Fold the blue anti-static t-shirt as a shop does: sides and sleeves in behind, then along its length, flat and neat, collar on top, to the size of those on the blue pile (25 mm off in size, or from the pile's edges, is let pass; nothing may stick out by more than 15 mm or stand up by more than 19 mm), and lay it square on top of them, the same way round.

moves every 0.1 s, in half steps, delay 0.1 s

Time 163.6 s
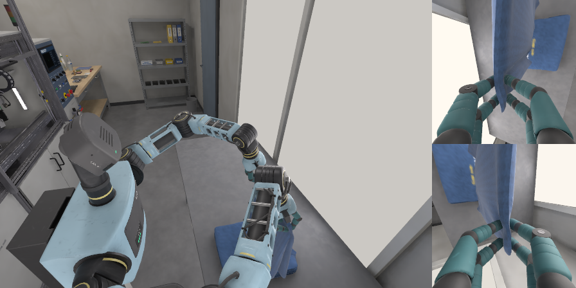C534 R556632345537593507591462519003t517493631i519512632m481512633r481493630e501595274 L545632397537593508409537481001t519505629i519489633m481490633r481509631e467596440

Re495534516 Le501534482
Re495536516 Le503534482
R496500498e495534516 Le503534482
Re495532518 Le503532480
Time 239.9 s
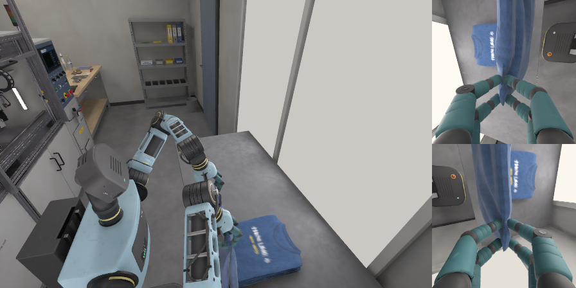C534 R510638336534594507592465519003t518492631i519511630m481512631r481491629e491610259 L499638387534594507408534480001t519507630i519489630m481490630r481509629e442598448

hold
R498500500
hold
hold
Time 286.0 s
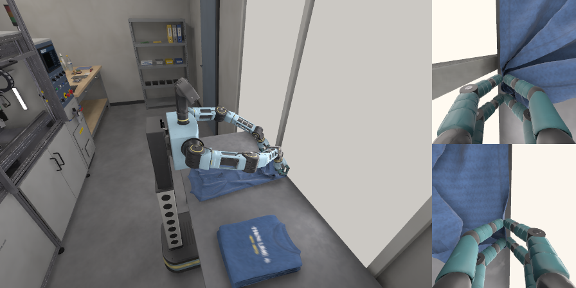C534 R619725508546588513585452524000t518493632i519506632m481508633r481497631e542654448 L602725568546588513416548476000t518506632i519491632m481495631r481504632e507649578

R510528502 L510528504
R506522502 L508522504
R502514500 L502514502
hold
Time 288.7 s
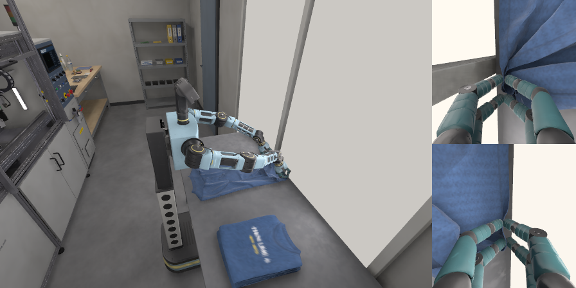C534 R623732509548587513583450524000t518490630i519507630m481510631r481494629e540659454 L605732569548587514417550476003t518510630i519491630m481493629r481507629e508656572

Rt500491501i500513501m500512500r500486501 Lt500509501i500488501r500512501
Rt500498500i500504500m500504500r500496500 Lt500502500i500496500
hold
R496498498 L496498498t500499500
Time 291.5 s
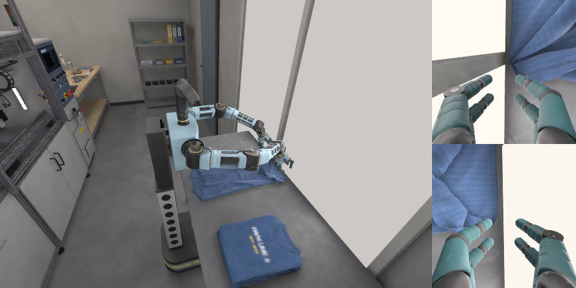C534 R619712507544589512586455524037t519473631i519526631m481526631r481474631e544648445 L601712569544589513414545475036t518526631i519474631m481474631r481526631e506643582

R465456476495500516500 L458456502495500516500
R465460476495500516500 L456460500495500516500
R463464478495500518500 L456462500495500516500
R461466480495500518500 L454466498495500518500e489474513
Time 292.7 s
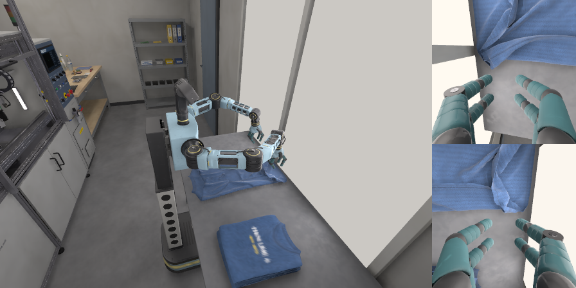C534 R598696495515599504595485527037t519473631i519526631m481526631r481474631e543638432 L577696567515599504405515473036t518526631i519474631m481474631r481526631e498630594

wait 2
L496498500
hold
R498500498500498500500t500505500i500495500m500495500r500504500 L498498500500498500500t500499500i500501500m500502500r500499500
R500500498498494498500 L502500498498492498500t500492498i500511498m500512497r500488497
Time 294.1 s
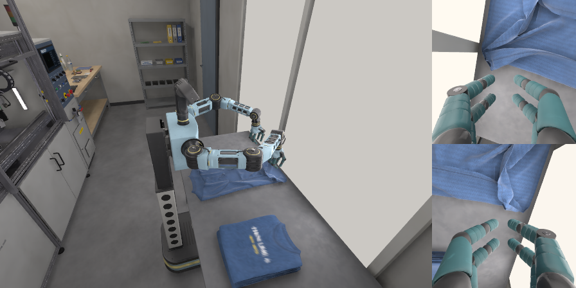C534 R599697494516599500587486547013t519484630i519514629m481514629r481485629e543638433 L580697566518598500416515447029t518523631i519477631m481478631r481522631e499631593

R504506498488468497500 L514508495488460491500
R506508498488468495500r500499500 L514508497488460491500
R506508498488468495500i500501500 L514510497488458493500
R506510500488466495500 L514510497486458491500
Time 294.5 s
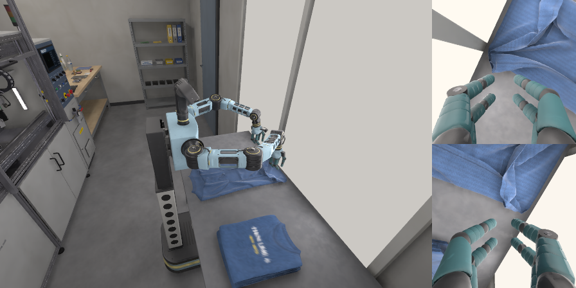C534 R600698494519598496576488564023t519480631i519520631m481520631r481480631e544638435 L583698565523597498432514428030t518523631i519477631m481477631r481523631e499632593

R506510500488466497500 L516512497486456491500
R508510502488464495500 L516512499486456491500
R508512502488464495500e501498514 L516514499486454491500
R508512502488464495500 L516514501486454491500
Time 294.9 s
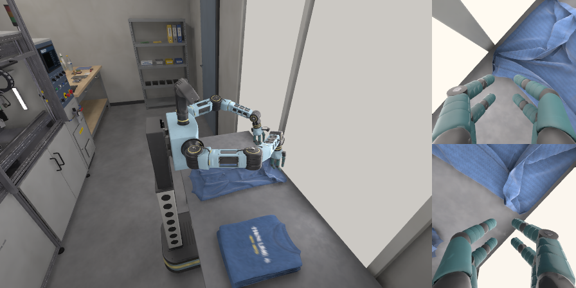C534 R602700494522597493561492579024t519480631i519520631m481520631r481480631e544639436 L586700565528596496454510412030t518523631i519477631m481477631r481523631e499633593

R508512502488466495500 L516514501486454491500
R508512502488464495500 L516514503486454491500
R508514502488464495500 L516516505487454489500e506504492
R508514504492464494500 L516516505493454488500e509502486
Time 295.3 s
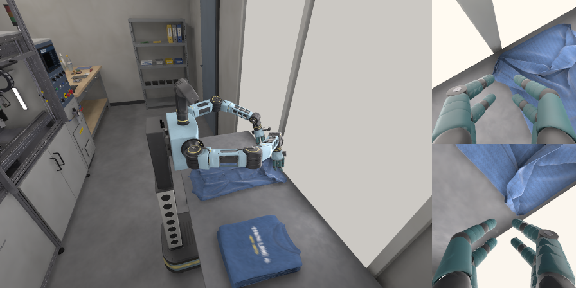C534 R604702494527596491542497591024t519480631i519520631m481520631r481480631e544639438 L590703565534594497481503402030t518523631i519477631m481477631r481523631e500635593

R508516504496464492500 L516518503498454490500e513502477
R508516504498464492500 L516520503502454492500e517504469
R508518504500464492500 L514522503504456492500e520506465
R508520504500466492500 L514522503504456492500
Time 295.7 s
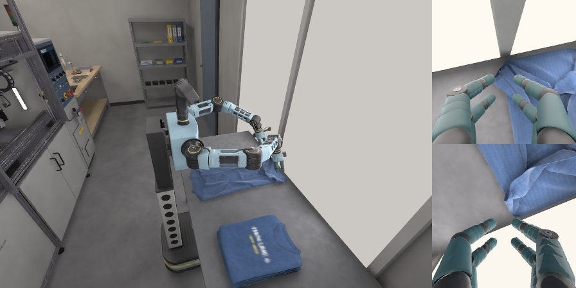C534 R606705495533594493521500598024t519480631i519520631m481520631r481480631e544640437 L593707566540592504509501400030t518523631i519477631m481477631r481523631e502635590

R508520506500468494500 L516524505504458492500
R508520508500468494500 L516524505504460492500
R508522508502470494500 L514526505504462492500
R506522506502470494500 L512526505502464492500
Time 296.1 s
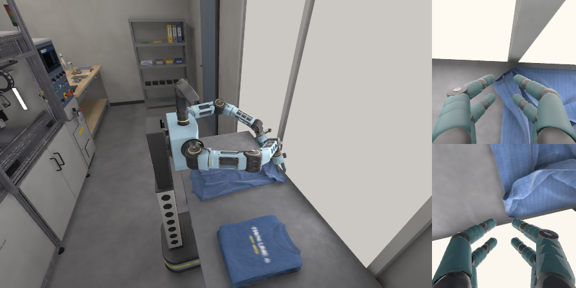C534 R608709496537593500501500600024t519480631i519520631m481520631r481480631e544642435 L597711568541590516535501406030t518523631i519477631m481477631r481523631e505637583

R506520506500472494500 L512526503502466494500
R506518506500474494500 L512522503502468494500
R506518506500478494500 L510522504504470494500
R506516506500480496500 L508520504504472494500
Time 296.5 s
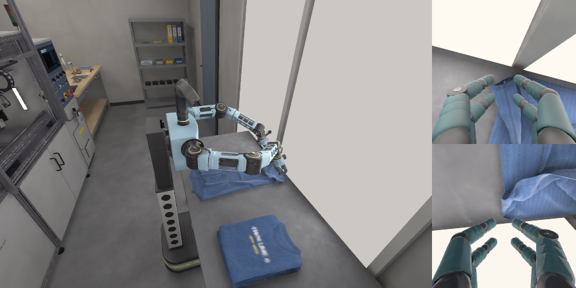C534 R610713497539592507483500599024t519480631i519520631m481520631r481480631e543644434 L599716569540588526554501416030t518523631i519477631m481477631r481523631e508641576

R504512506500484496500 L506516504502478496500
L502508502502486496500
R498502502500494498500
Re500498504 L496500500
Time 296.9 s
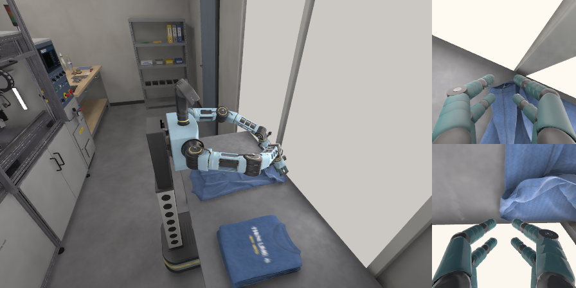C534 R611716498541591511473500596024t519480631i519520631m481520631r481480631e543646433 L601719569538587532565500424030t518523631i519477631m481477631r481523631e510646570

L496498500500500500500
hold
hold
hold
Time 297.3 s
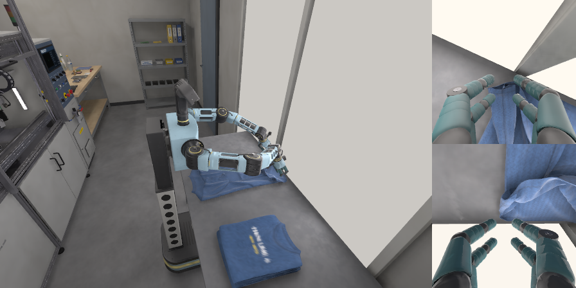C534 R611716499541591511472500596024t519480631i519520631m481520631r481480631e543645433 L601719569538586533566500425030t518523631i519477631m481477631r481523631e510646570

hold
hold
L496500502
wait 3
R500504500 L494502500
R502510502 L494508500500498500500
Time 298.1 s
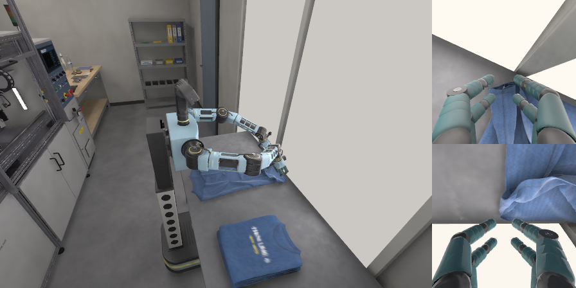C534 R611716499541591511472500596024t519480631i519520631m481520631r481480631e543645433 L601719570538587533566500425030t518523631i519477631m481477631r481523631e510646569

R502514504 L492512502500496500500
R502518506 L492516500500494500500
R504520506 L492516500500494500500
R504524506 L492520500500494498500
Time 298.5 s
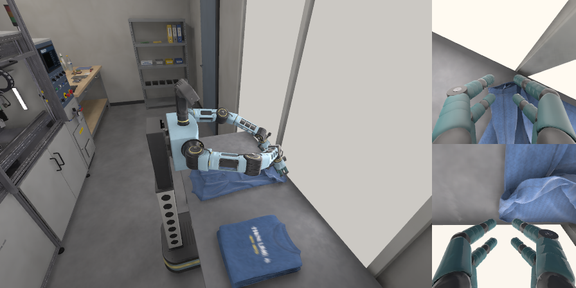C534 R612718499541591511472501596024t519480631i519520631m481520631r481480631e544647435 L601721570537587534567500426030t518523631i519477631m481477631r481523631e510648569

R504524506 L492522500500494498500
R502526504 L492522500500494500500
R500526502 L492522500500494500500
R498526502 L492522498500494500500
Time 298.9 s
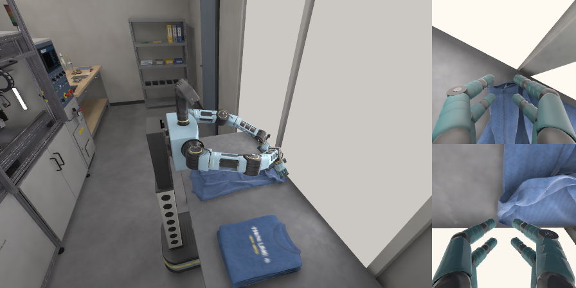C534 R614723500541591511472501596024t519480631i519520631m481520631r481480631e544650438 L600725570536586535570500429030t518523631i519477631m481477631r481523631e510651567

R498526500 L494522500
R498526500 L494520500
R498524500 L494520500
R498522500 L494518500
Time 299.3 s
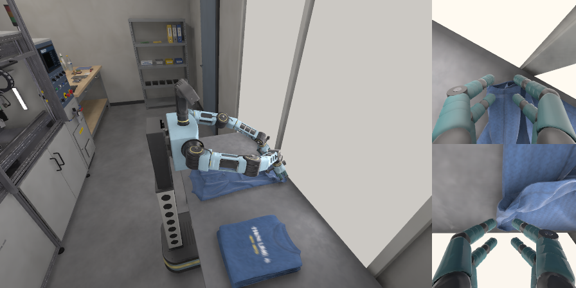C534 R614728500541591511472500596024t519480631i519520631m481520631r481480631e543652439 L600729570535587536572500431030t518523631i519477631m481477631r481523631e510654564

R496518500 L494516500
R496514500 L496512500
R496510500
L494502500
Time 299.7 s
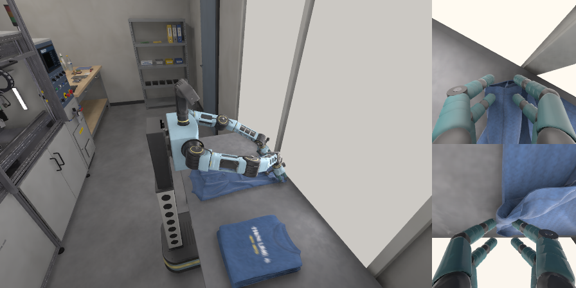C534 R614731500541591511472501596024t519480631i519520631m481520631r481480631e543654440 L600733570535587536572500430030t518523631i519477631m481477631r481523631e510658561

hold
hold
hold
hold
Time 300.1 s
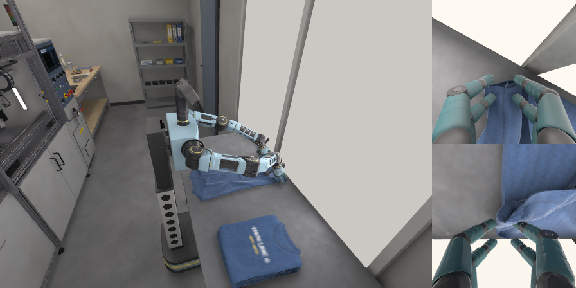C534 R614732500541591511472501596024t519480631i519520631m481520631r481480631e543655441 L600733570535587536572500430030t518523631i519477631m481477631r481523631e509658561

hold
L494496500
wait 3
Rt500505500i500494500m500494500r500505500 Lt500495500i500505500m500505500r500496500
hold
Rt500505500i500494500m500494500r500505500 Lt500494500m500505500r500496500
Rt500505500i500494500m500494500r500505500 Lt500494500i500505500m500505500r500496500
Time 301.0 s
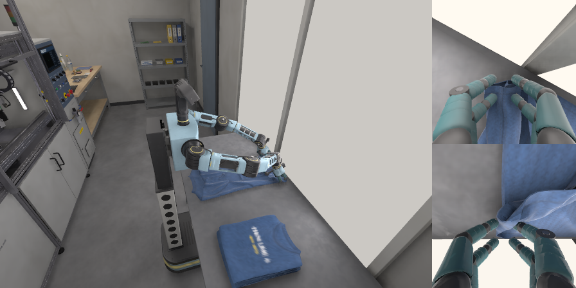C534 R614732500541591511472501596015t519485631i519516631m481515631r481484631e543655441 L600733570535587536572500430022t518519631i519481631m481481631r481520631e510658561

Rt500505500i500494500m500494500r500505500 Lt500494500i500505500m500505500r500496500
Rt500505500i500494500m500494500r500505500 Lt500494500m500505500r500496500
Rt500505500i500494500m500494500r500505500 Lt500494500i500505500m500505500r500496500
Rt500505500i500494500m500494500r500505500 Lt500494500i500505500m500505500r500496500
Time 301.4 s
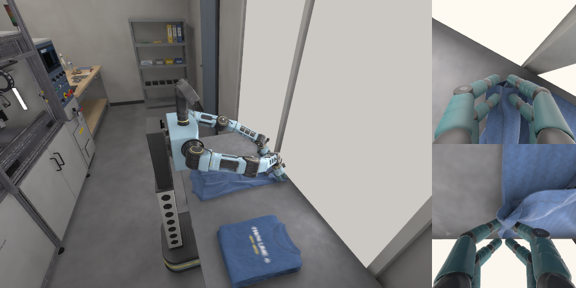C534 R614732500541591511472501596002t519490631i519509631m481509631r481489631e543655441 L600733570535587536572500430010t518512631i519486631m481486631r481516631e510658561

Rt500505500i500494500m500494500r500505500 Lt500494500i500505500m500505500r500496500
Rt500506500i500493499m500494500r500505500 Lt500494500i500505500m500506500r500495500
Rt500507499i500492498r500506499 Lt500494500i500505500m500506500r500495500
Rt500502499i500496498r500507499 Lt500495500i500505500m500506500r500495500
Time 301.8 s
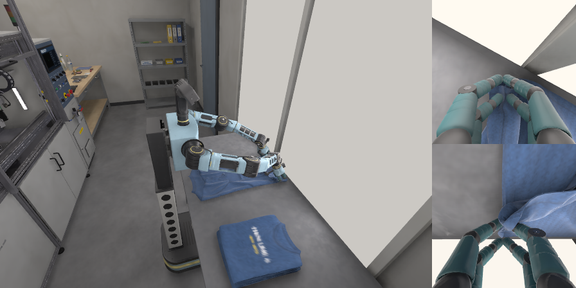C534 R614732500541591511472501596000t519492633i519508633m481505633r481492632e543655441 L600733570535587536572500430000t518505632i519491631m481492632r481512631e510658561

Rt500505498i500493497m500495498r500505498 Lt500496499i500506499m500507499r500494499
Rt500516492i500477488m500479488r500520489 Li500507499m500507499r500493499
Rt500526485i500464475m500465475r500533477 Li500508499m500505499
Rt500532478i500456463m500458463r500541466 Li500509498m500504498r500497498
Lt500492497i500510496m500511495r500490496
Lt500483491i500522487m500524486r500477488
Rt500529480i500457464 Lt500474484i500535475m500536475r500464477
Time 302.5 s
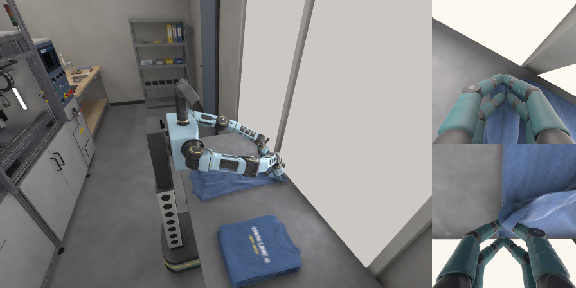C534 R614732500541591511472501596000t519495631i519507633m481503632r481494632e543655441 L600733570535587536572500430000t518504633i519492633m481494633r481511632e510658561

Lt500470478i500542465m500543464r500457467
hold
Lm500542464r500458467
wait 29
L494496500
hold
hold
hold
R498496498
hold
hold
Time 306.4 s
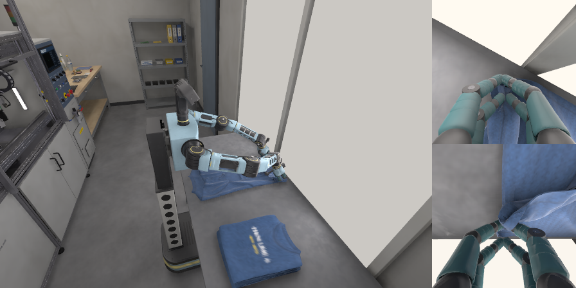C534 R614732500541591511472501596000t519496631i519507633m481503632r481494632e543655441 L600733570535587536572500430000t518502631i519493633m481495632r481510632e510658561

R496498500
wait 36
R498492500 L494488502
R498486500502500498500e500490500 L494480504500502500500
R498478500 L494472508500504498500
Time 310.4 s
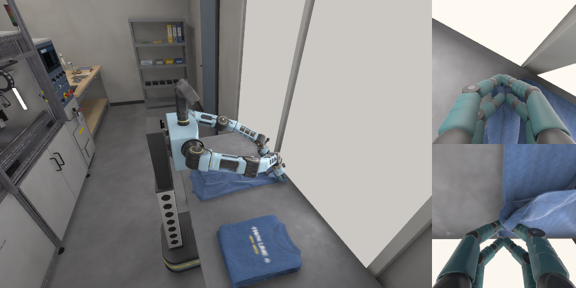C534 R614732500541591511472501596000t519496631i519507633m481503632r481494632e543655440 L600733570535587536572500430000t518502631i519493633m481495633r481510632e510657561

R498476498 L492470508502506498500
R500474498500500498500 L493466512502508498500
R502472496 L493466512502508500500
R504472494500500496500 L495468514500508500500
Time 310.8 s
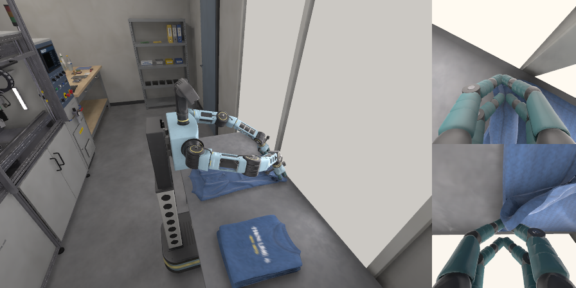C534 R614728500542590512472500596000t519496631i519507633m481503632r481494632e543652439 L600728571537586536570500428000t518502631i519493633m481495633r481510632e510652567

R504474494 L495470516500510498500
R506476494502500496500 L495472518500512498500
R508476494502500496500 L495474520500514498500
R510476492502500494500 L495476520502514498500
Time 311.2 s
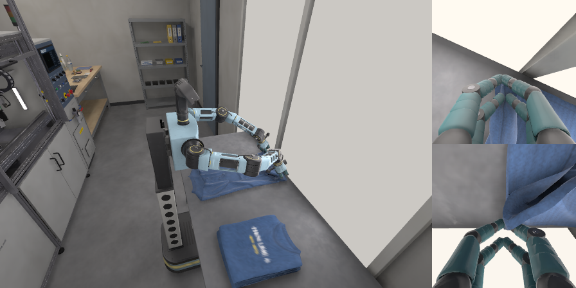C534 R615724499543589512472500596000t519496631i519507633m481503632r481494632e543650437 L600723574540585534565500424000t518502631i519493633m481495633r481510632e509646574

R511478489502500494500 L495478520502514498500
R513480489502500494500 L495478522502514498500
R515482487502500494500 L495480522500514500500
R517482487502500494500 L495484524500514500500
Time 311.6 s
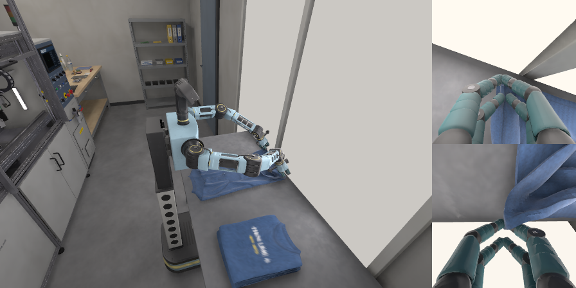C534 R618720497546588513472500596000t519496631i519507633m481503632r481494632e543649435 L600719577543584531558500419000t518502631i519493633m481495633r481510632e507642579

R519484485502500494500 L495486524500512498500
R519486487 L495490524500512498500
R517490487502500496500 L495492520500512498500
R515492487502500496500 L495494520502510500500
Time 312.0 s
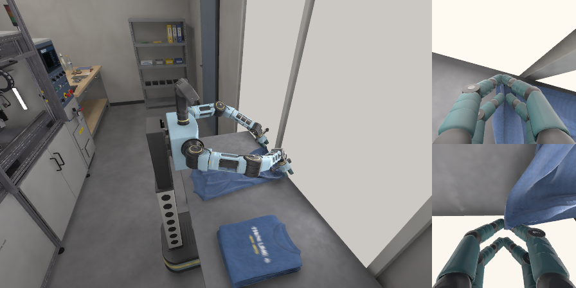C534 R622718495549586514472500596000t519496631i519507633m481503632r481494632e543648434 L599717581546584528552500414000t518502631i519493633m481495632r481510632e505640584

R513494487 L495496516502508500500
R508494492500500496500
hold
hold
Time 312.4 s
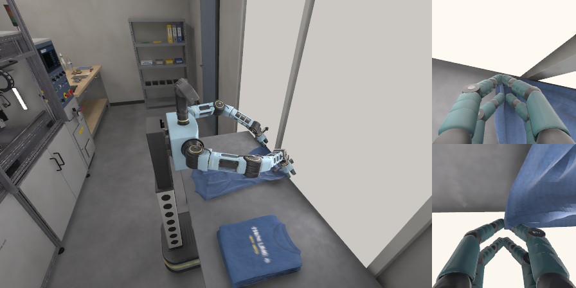C534 R625717493551585515472500596000t519496631i519507633m481503632r481494632e543649434 L599716584548584526547500412000t518502631i519493633m481495632r481510632e504640587

hold
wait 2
L498500500
hold
hold
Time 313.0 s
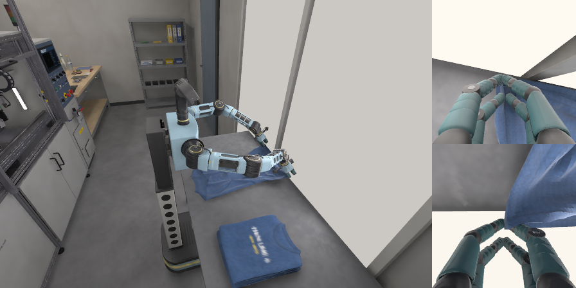C534 R625716493551585514472501596000t519496631i519507633m481503632r481494632e543648434 L599716584548584526547500412000t518502631i519493633m481495632r481510632e504640587

L498498498
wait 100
R498500496 L494498504
R496500492 L491500510
R495500486 L487500515
